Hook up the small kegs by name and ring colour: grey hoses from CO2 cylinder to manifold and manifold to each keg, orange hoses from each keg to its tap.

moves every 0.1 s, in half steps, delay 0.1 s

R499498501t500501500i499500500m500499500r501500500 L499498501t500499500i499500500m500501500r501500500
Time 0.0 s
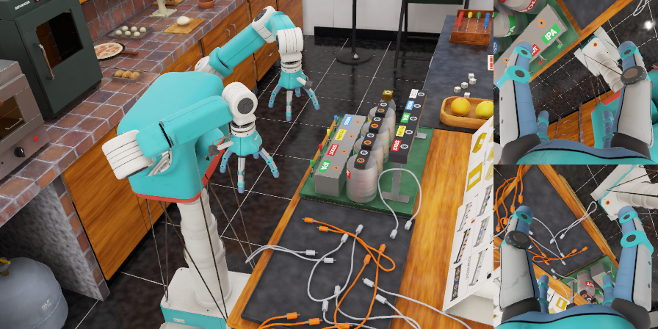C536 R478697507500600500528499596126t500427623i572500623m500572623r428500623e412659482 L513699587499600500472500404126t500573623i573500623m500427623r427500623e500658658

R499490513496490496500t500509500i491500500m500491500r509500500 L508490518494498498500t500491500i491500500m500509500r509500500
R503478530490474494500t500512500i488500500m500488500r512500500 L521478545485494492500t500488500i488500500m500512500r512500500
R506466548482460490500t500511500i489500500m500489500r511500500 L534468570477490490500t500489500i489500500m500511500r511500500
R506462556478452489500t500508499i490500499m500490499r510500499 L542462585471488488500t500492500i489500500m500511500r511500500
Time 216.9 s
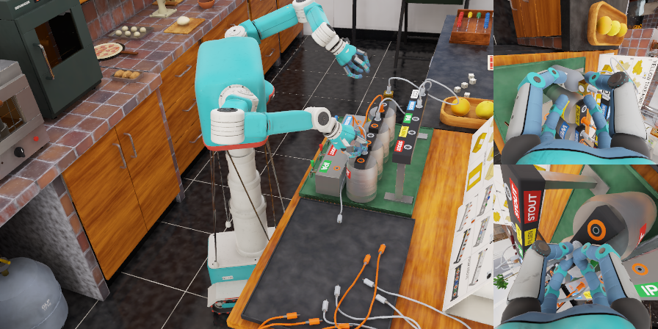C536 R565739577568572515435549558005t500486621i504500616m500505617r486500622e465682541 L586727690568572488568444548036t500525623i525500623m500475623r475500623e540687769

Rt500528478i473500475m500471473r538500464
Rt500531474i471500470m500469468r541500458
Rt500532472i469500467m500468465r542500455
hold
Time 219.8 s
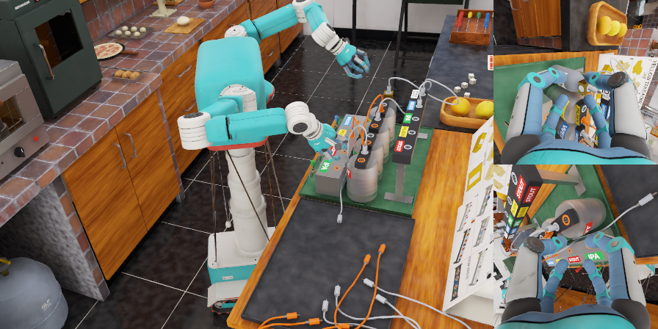C536 R543729556550579536413545521036t500475623i525500623m500524623r475500623e444688544 L586727690568572488568444548036t500525623i525500623m500475623r475500623e540687768

R493584430496446504500e560510478
R492584431499446504500
R493586430500446503500
R493584432503448500500
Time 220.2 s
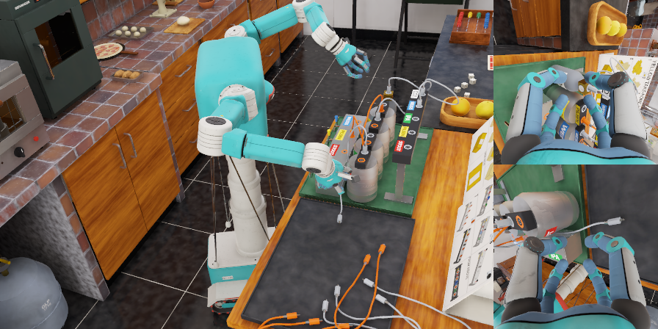C536 R541748541529580553411542484036t500475623i525500623m500524623r475500623e460689539 L586727690568572488568444548036t500525623i525500623m500475623r475500623e540687768

R495580439504452498500
R496574462503464497500
R499560492501478499500
R500538506501490499500
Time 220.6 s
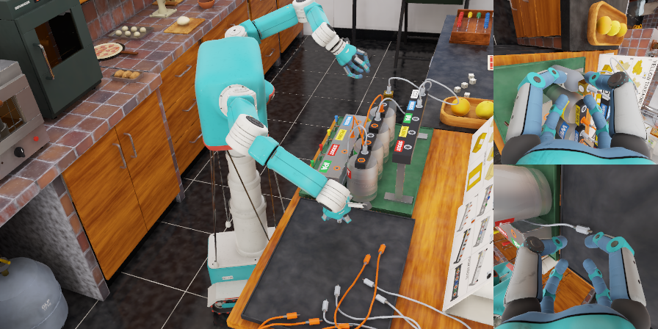C536 R540763533515578561418544463036t500475623i525500623m500524623r475500623e478689538 L587727690568572488568444548036t500525623i525500623m500475623r475500623e540687768

R500516506
hold
hold
hold
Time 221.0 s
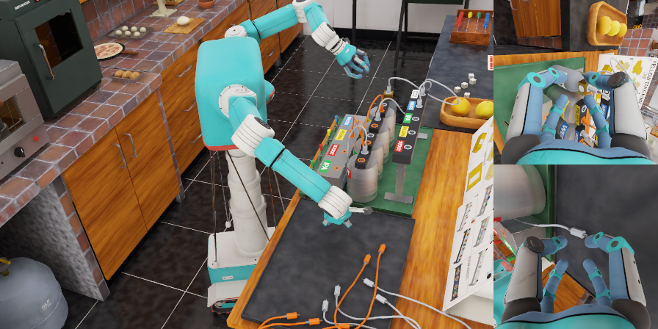C536 R540766534513578562419545461036t500475623i525500623m500524623r475500623e482691538 L586727690568572488568444548036t500525623i525500623m500475623r475500623e540687768

hold
hold
R500496500
hold
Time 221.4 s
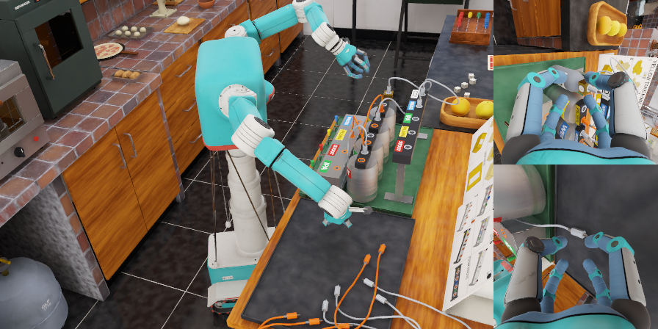C536 R540766534514578561419545461036t500475623i525500623m500524623r475500623e482691538 L586727690568572488568444548036t500525623i525500623m500475623r475500623e540687768

R500496500
hold
hold
R504518520497500500500
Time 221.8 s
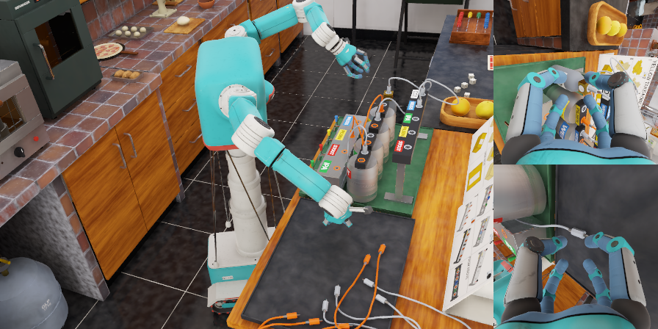C536 R541766534514578561419545461036t500475623i525500623m500524623r475500623e482691539 L586727690568572488568444548036t500525623i525500623m500475623r475500623e540687768

R508538539496502502500
R508538542
R506530532497502500500
R504522522
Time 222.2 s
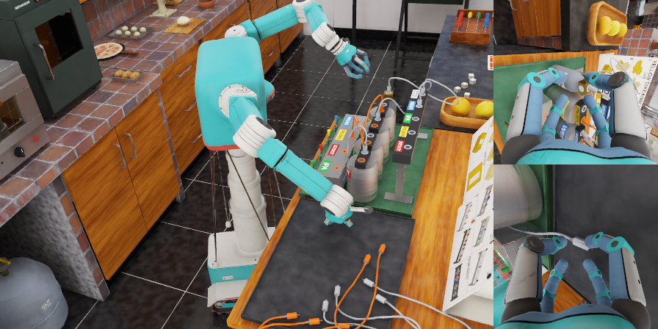C536 R543774542514579559418543461036t500475623i525500623m500524623r475500623e483691539 L587727690568572488568444548036t500525623i525500623m500475623r475500623e540687768

R501514514
R499506507
hold
hold
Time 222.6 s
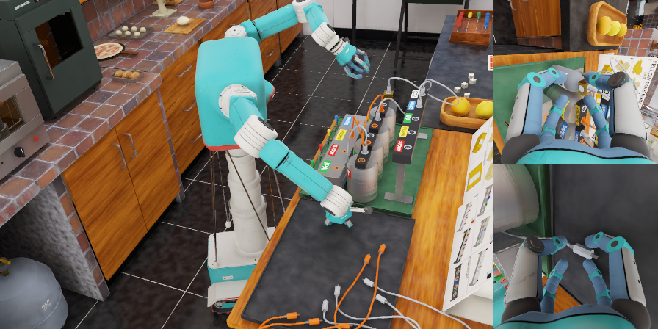C536 R543777544514579559418543461036t500475623i525500623m500524623r475500623e484691539 L586727690568572488568444548036t500525623i525500623m500475623r475500623e540687768

R499500501t500505500i496500500m500496500r504500500
R500502503t500513500i488500500m500488500r512500500
Rr512500500
Rt500506499i490500500m500495500r505500500
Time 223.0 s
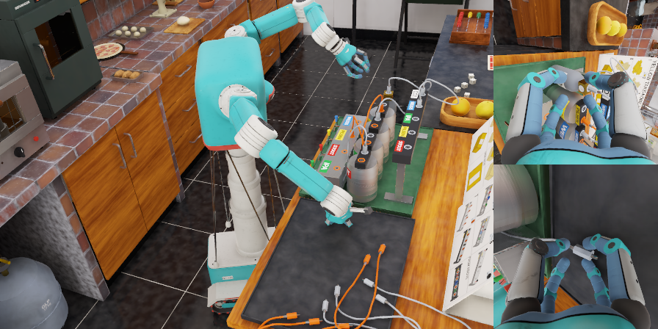C536 R543777544514580559418543461019t500485624i518500624m500517624r483500624e484692539 L586727690568572488568444548036t500525623i525500623m500475623r475500623e540687768

Rt500502499i498500499m500498499r504500499
Rt500505497i491500495m500491495r507500496
Rt500512494i483500490m500481490r516500491
Rt500518489i473500482m500472482r524500483
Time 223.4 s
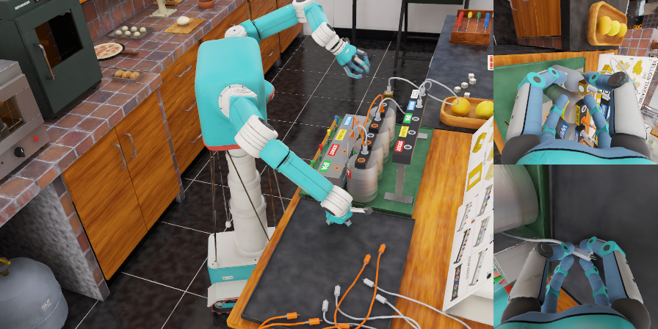C536 R543777544514580559418543461011t500492621i516500623m500516623r491500620e484692539 L586727690568572488568444548036t500525623i525500623m500475623r475500623e540687768

Rt500519486i467500475m500466474r526500479
Rt500515489i468500477m500469477r521500484
Rt500514490i469500478
Rt500513490i470500478m500470478r520500485
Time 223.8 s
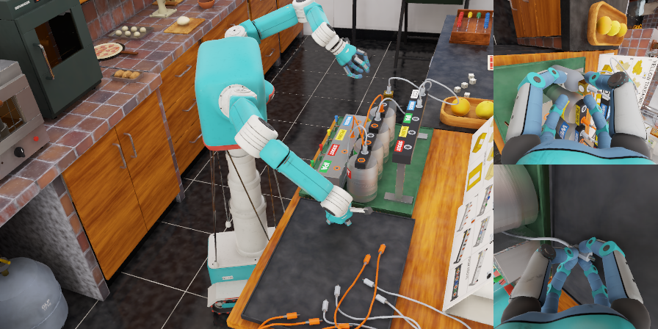C536 R543777544514580559418543461005t500495619i515500622m500514622r495500618e484692539 L586727690568572488568444548036t500525623i525500623m500475623r475500623e540687768

hold
Rt500513491i470500479m500471479r519500486
Rt500516487i466500473m500466473r524500480
Rt500523478i458500457m500459457r532500466
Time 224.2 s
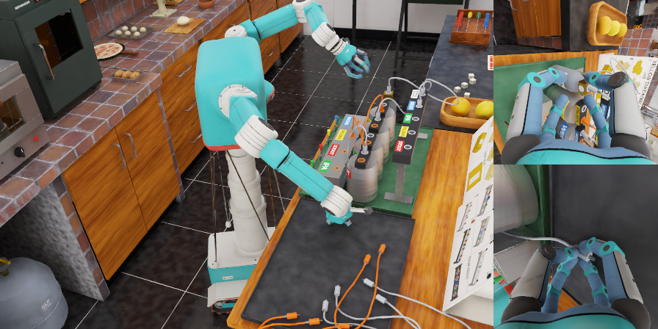C536 R543777544514580559418543461005t500495619i515500622m500514622r495500618e484692539 L586727690568572488568444548036t500525623i525500623m500475623r475500623e540687768

Rt500524477i458500455m500458455r533500464
Rt500524477
Ri458500455
hold
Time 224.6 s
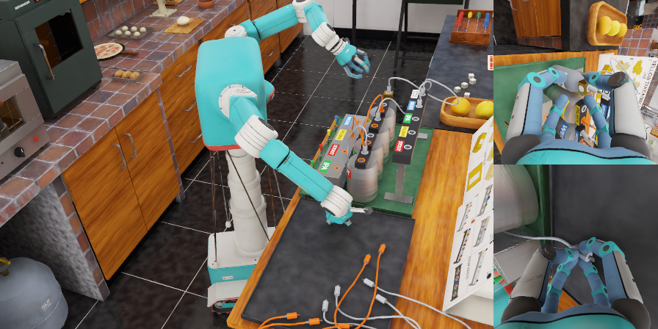C536 R543777544514579559418543461003t500496618i515500622m500513622r495500617e484692539 L586727690568572488568444548036t500525623i525500623m500475623r475500623e540687768

hold
R498476496500498500500
R495458488500496500500
R488460462500486500500
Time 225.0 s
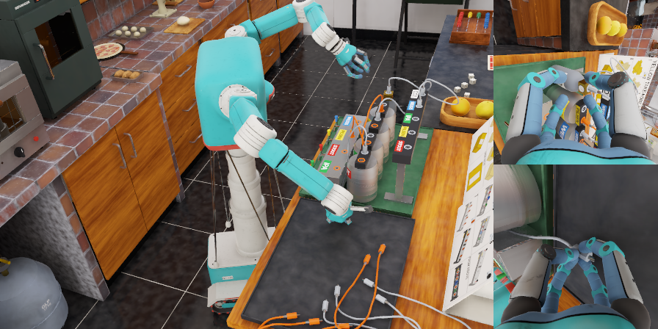C536 R543773543513580559419543460003t500496618i515500622m500513622r495500617e482691538 L587727690568572488568444548036t500525623i525500623m500475623r475500623e540687768

R482472436500474500500
R479492418500468500500
R478506416501466501500
R479520433503472500500
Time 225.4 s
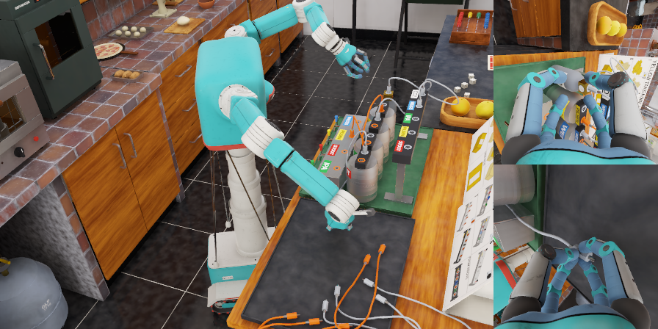C536 R538770526499579561429543443003t500496618i515500622m500513622r495500617e493696540 L586727690568572488568444548036t500525623i525500623m500475623r475500623e540687768

R484530451503480500500
R490528472500488500500
R497520489
R498508496i458500454
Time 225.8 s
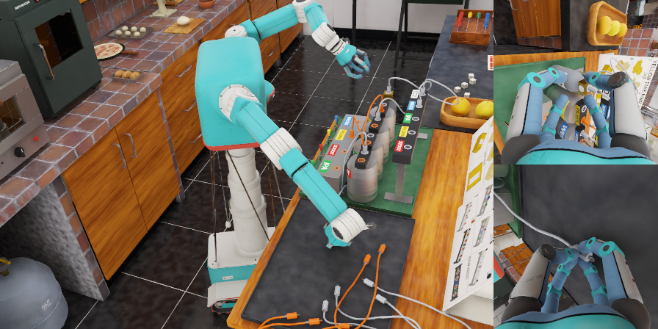C536 R536776520493579561436543437003t500496618i515500622m500513622r495500617e501705541 L587727690568572488568444548036t500525623i525500623m500475623r475500623e540687768

R499502499500500500500
hold
hold
Rt500519484i463500469m500464469r527500475
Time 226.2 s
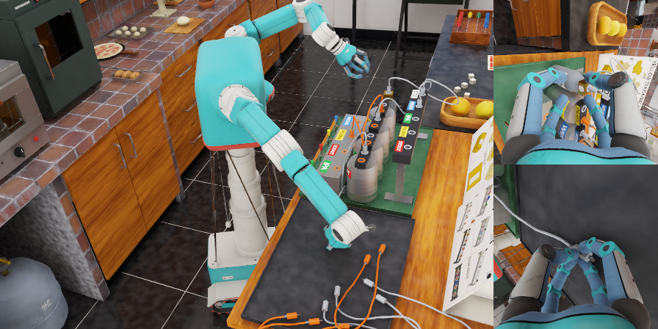C536 R536777519493579561436544437003t500496618i515500622m500513622r495500617e502707541 L586727690568572488568444548036t500525623i525500623m500475623r475500623e540687768

Rt500507495i485500492m500485492r511500493
R499496499t500499500i501500500m500501500r499500500
Rt500498500i502500500m500502500r498500500
Rt500498500i502500500m500503500r498500500
